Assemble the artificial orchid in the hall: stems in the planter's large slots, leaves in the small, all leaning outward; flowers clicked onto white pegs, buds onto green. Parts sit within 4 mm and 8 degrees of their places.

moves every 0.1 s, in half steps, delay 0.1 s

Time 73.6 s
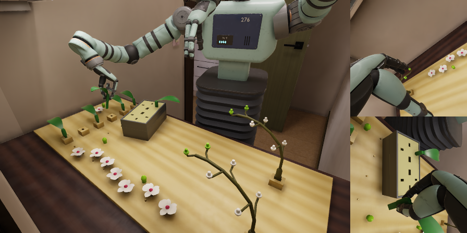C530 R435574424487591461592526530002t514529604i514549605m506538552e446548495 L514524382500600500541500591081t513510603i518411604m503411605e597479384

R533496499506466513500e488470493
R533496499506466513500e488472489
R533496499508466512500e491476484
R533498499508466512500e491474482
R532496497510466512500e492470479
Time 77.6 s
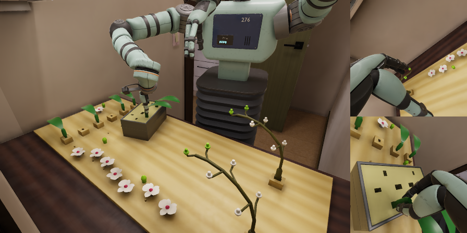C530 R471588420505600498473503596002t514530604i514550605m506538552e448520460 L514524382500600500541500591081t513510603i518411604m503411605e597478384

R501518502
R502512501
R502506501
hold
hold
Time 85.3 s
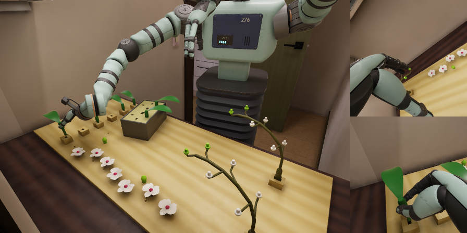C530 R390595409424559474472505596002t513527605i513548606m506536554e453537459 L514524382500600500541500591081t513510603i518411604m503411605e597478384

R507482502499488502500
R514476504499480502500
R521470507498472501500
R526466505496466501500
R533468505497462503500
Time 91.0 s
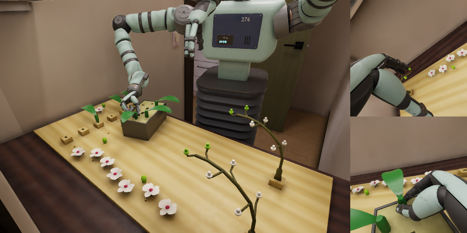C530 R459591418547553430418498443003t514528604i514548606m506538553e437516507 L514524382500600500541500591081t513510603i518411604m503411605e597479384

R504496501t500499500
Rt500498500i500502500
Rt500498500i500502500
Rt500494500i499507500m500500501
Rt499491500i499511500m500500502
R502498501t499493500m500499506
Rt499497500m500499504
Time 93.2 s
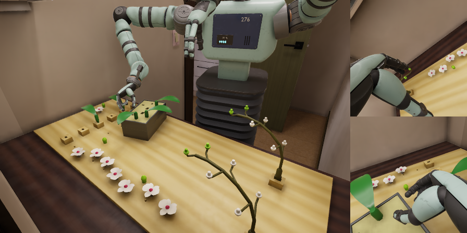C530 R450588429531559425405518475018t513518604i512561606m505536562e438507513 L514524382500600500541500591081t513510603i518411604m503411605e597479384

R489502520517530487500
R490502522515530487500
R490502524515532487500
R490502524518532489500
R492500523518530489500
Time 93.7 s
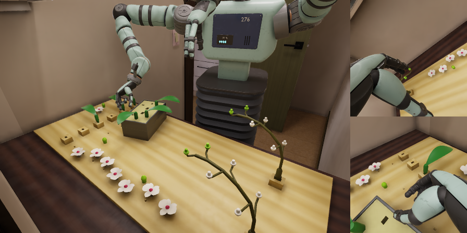C530 R446590435517567428405532507018t513518604i512561606m505536562e439504513 L514524382500600500541500591081t513510603i518411604m503411605e597479384

R493500527517530487500
R493498527517530487500
R495498526517530487500
R498498528517530487500
R498498528518530489500
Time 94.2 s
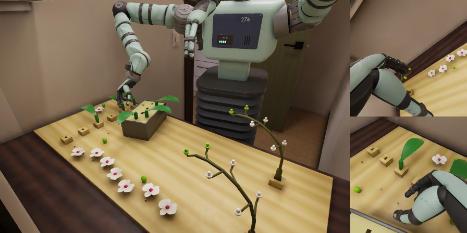C530 R443591442506576436416539538018t513518604i512561606m505536562e439502512 L514524382500600500541500591081t513510603i518411604m503411605e597478384

R499498527518530489500
R500498529518530489500
R500496529518530489500
R503494530518532489500
R503494530517532487500
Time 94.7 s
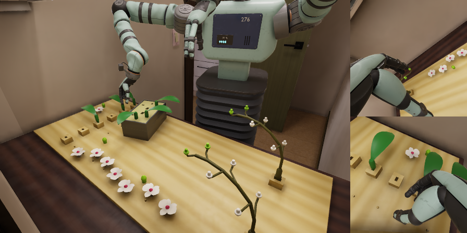C530 R441591450499586448436539566018t513518604i512561606m505536562e439500511 L514524382500600500541500591081t513510603i518411604m503411605e597478384

R503496530518530489500
R504496530518530489500
R507496531518530489500
R505494532518530489500
R505494532518530489500
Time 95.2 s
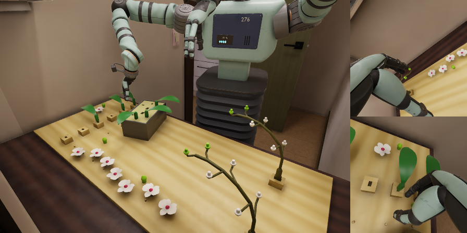C530 R442591459496593464463532587018t513518604i512561606m505536562e439499510 L514524382500600500541500591081t513510603i518411604m503411605e597478384

R506494534518530489500
R507494533518530491500
R507496533518530491500
R507498533518530491500
R507498533518530491500
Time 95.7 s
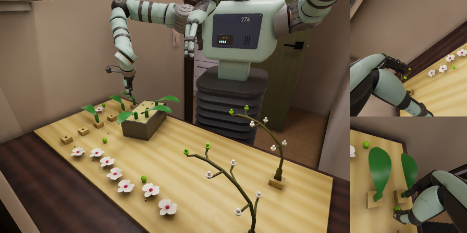C530 R443591469498598480493519598018t513518604i512561606m505536562e439499510 L514524382500600500541500591081t513510603i518411604m503411605e597478384

R507498533516530491500
R507500531514526492500
R506504527513520494500
R505508524509514495500
R505512517504508499500
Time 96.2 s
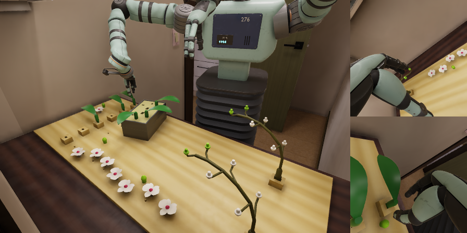C530 R444592477502600495519505598018t513518604i512561606m505536562e439499510 L514524382500600500541500591081t513510603i518411604m503411605e597478384

R503512512
R504506505500500500500
hold
R502498501
hold
R502498501e500496492
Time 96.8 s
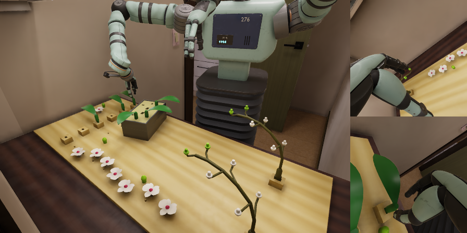C530 R445595480503600497522503597018t513518604i512561606m505536562e439501510 L514524382500600500541500591081t513510603i518411604m503411605e597478384

R502508499
R501520496
R501528498
R502532499
R502526501
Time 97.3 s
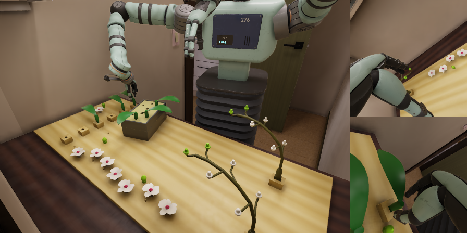C530 R445599479503600497523502597018t513518604i512561606m505536562e438502507 L514524382500600500541500591081t513510603i518411604m503411605e597479384

R504516501
R504506501
hold
hold
Rt500503500i500495500
Rt500505500i500493500
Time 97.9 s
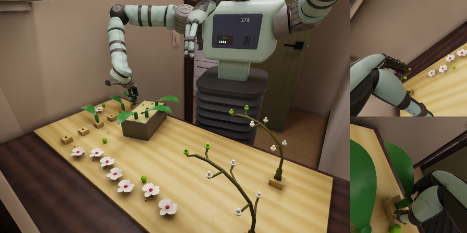C530 R445604479503600497522502597018t513518604i512561606m505536562e437505505 L514524382500600500541500591081t513510603i518411604m503411605e597479384

Ri500493500
Rt500504500i501493500
Rt500504500i501493500
Rt500504500i501493500
Rt500504500i501493500
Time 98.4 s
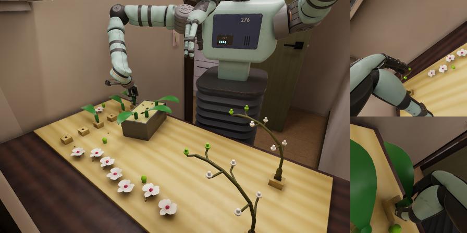C530 R445604479503600497522503597008t513524605i513552606m505536562e437505505 L514524382500600500541500591081t513510603i518411604m503411605e597479384

Rt500505500i500498499
Rt500503499i501494498
Rt500507498i501490496m500500498
Rt501510496i502486495m500500497
R502490499
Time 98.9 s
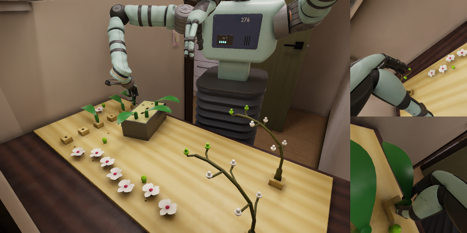C530 R445604479503600497522502597005t513526605i514549606m505536562e437505505 L514524382500600500541500591081t513510603i518411604m503411605e597479384

R502484499t501511497m500500497
R502476501
R502470501m500500497
R502468501
R502470501
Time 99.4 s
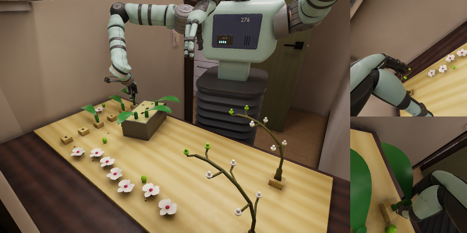C530 R445600479503600497522503597003t513526604i514547606m505537558e438503507 L514524382500600500541500591081t513510603i518411604m503411605e597479384

R502480501m500500498
hold
R502496501
Rm500500498
R502496501
R504490499499504502500
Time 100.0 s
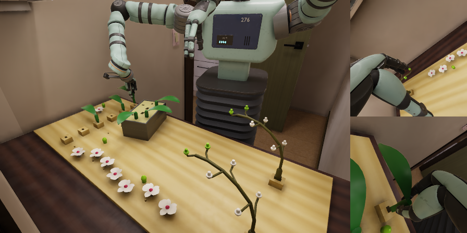C530 R445596479503600497522503597003t513526604i514547605m505537555e438501509 L514524382500600500541500591081t513510603i518411604m503411605e597479384

R508482498499510502500m500501499
R512476492499520504500
R519472486500528506500
R524470483498532507500
R529470479498536507500
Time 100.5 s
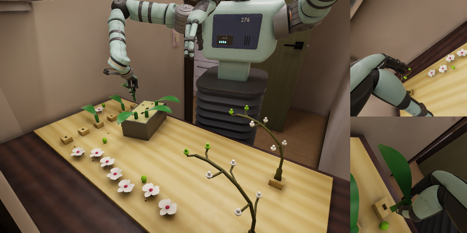C530 R447591478499600496536504593003t513527604i514547605m505538553e439499510 L514524382500600500541500591081t513510603i518411604m503411605e597479384

R531472477499538504500
R532472474499538504500
R533474472499538502500
R533474472499538502500
R535476471499538502500
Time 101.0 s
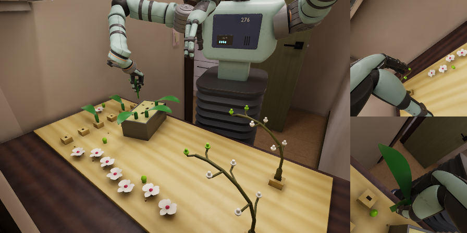C530 R454585470492600496565508575003t513527604i514547605m505538553e439496510 L514524382500600500541500591081t513510603i518411604m503411605e597479384

R535478469499538502500
R536480467500536500500
R536482467499536498500
R536486467499538498500
R538488466501538498500
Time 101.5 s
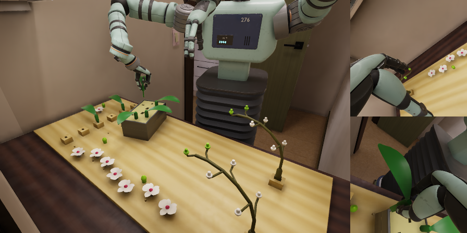C530 R463579462490599499587509548003t513527604i514547605m505538553e439496509 L514524382500600500541500591081t513510603i518411604m503411605e597479384

R538492466503536497500e497498476
R532498468503532497500
R526506474501526498500
R520510484502522499500
R512512492502514499500
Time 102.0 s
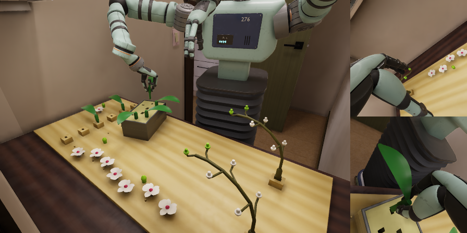C530 R472579453493600505598506518003t513527604i514547605m505538553e439496504 L514524382500600500541500591081t513510603i518411604m503411605e597478384

R506510498499506498500
R502504501
R502500501500502500500
hold
hold
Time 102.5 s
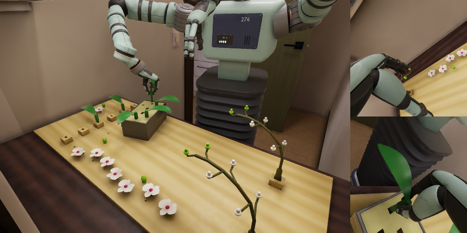C530 R473582452494600506599506511003t513527604i514547605m505538553e438498502 L514524382500600500541500591081t513510603i518411604m503411605e597478384

R501498502501496502500
R498502501
R502504499
R506506500500498500500
R506506500t501511496i501490496
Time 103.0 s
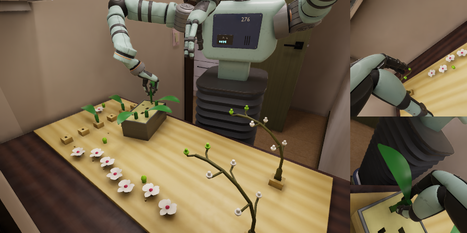C530 R473583451493600506599506512003t513527604i514547605m505538553e438498501 L514524382500600500541500591081t513510603i518411604m503411605e597478384

R506504498
R504508499
R502510501
R501506504
hold
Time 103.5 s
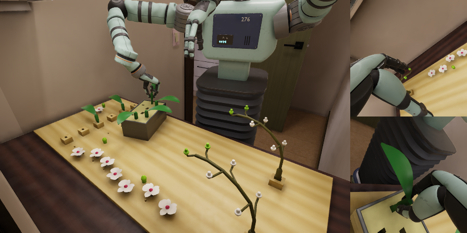C530 R473586451493600506599506513003t513527604i513547605m505538553e438500500 L514524382500600500541500591081t513510603i518411604m503411605e597478384

hold
hold
R502508499
R502516499
R502522501
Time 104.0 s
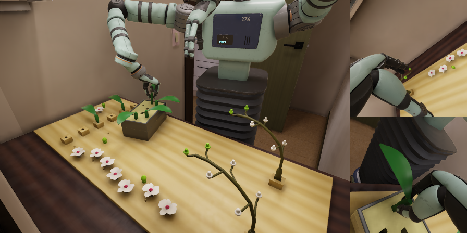C530 R473587451493600506599506513003t513527604i513547605m505538553e438500499 L514524382500600500541500591081t513510603i518411604m503411605e597478384

R502524501
R501518502
R501510502
R502504501
hold
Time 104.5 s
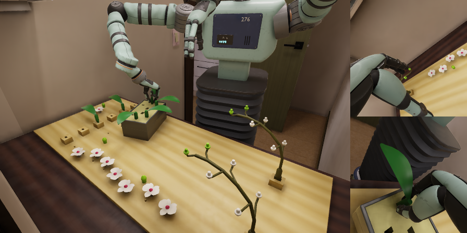C530 R473592451493600506599506513003t513527604i513547605m505538553e437503498 L514524382500600500541500591081t513510603i518411604m503411605e597478384

R502500501
hold
Rt500508498i501492498
R502498501t500503499i500497499
R502496501t500499500i500501500
Rt500499500
Rt500498500i500502500
Rt500498500i500502500
Rt500494500i499507499m500500501
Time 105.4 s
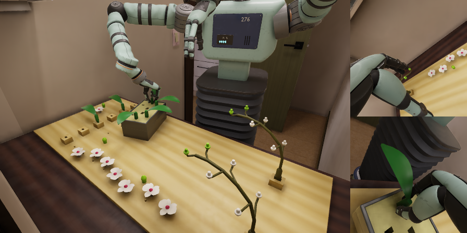C530 R473592451493600506599506513006t513525604i513549606m505538553e437503498 L514524382500600500541500591081t513510603i518411604m503411605e597478384

Rt500491500i499511499m500501503
Rt500493501m500499506
Rt500497500i500506500m500499503
R502494501m500499505
R504480499t500501500m500499503
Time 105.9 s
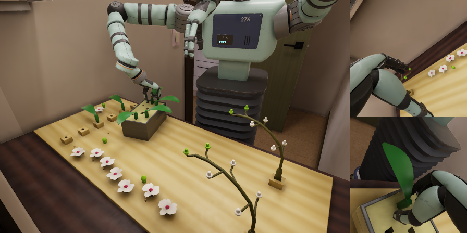C530 R473592451493600506599506513019t513517604i513560605m505537558e437503498 L514524382500600500541500591081t513510603i518411604m503411605e597478384

R503464497498498501500m500500504
R502448491499494504500m500500502
R493438483500486508500m500500502
R466450474501478510500m500500501
R439468468501472512500e503484468
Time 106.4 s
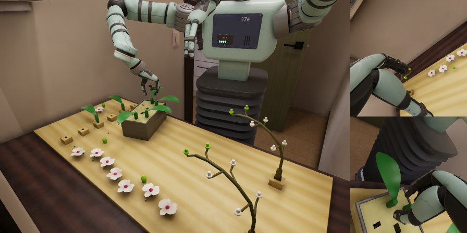C530 R471580448489599505597510520018t513518604i513560605m505536562e438498499 L514524382500600500541500591081t513510603i518411604m503411605e597478384

R423486470502468514500
R416498476506468513500
R413506481508468512500
R414512483509468510500
R415516485510468507500
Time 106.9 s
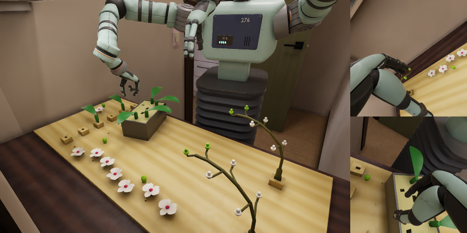C530 R448579441477597504586518548018t513518604i513560605m505536562e438498490 L514524382500600500541500591081t513510603i518411604m503411605e597479384

R415522487512466507500
R417526486516466506500
R421528485516468504500
R428530487515470500500
R437532489514474498500
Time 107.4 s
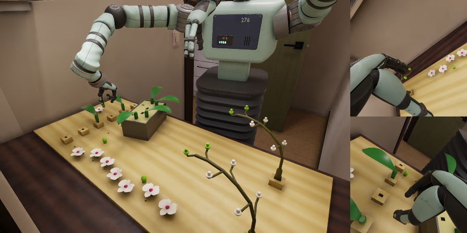C530 R425586437473596509567511573018t513518604i513560605m505536562e440506476 L514524382500600500541500591081t513510603i518411604m503411605e597479384

R452530491512478499500
R467526495510482499500
R481520499506488500500
R492516502502492501500
hold
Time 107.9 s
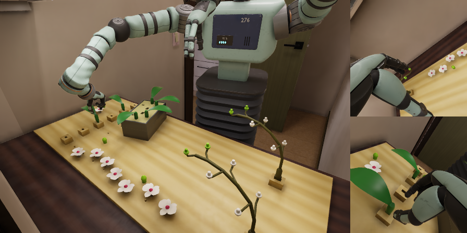C530 R414594435474596514554502584018t513518604i513560605m505536562e445518465 L514524382500600500541500591081t513510603i518411604m503411605e597479384

hold
R502498501
hold
hold
R501506504502500499500
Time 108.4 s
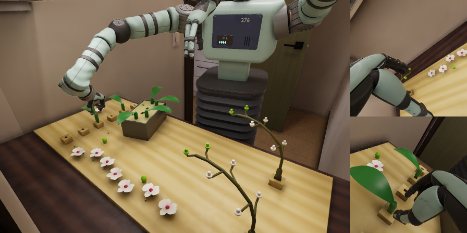C530 R414595435474595514553503584018t513518604i513560605m505536562e445519464 L514524382500600500541500591081t513510603i518411604m503411605e597479384

R498518507
R494528508
R492532509
R495524506
R499514504
